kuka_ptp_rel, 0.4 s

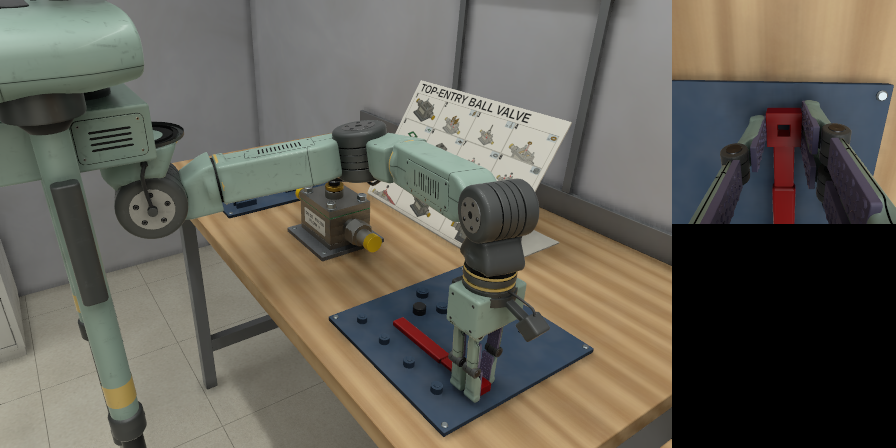R joints 12 97 83 92 84 95 -15, 518 -468 23, 0 -3 -100, -100 -2 0, 28. Torso joints 588. Base. Camera 73 -834 534, 46 76 -46, 85 -52 0

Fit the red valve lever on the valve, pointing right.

PTP_REL {A1 0.01, A2 1.03, A3 -0.84, A4 -0.27, A5 -0.99, A6 0.82, A7 -0.75}
GRIP(0.0)
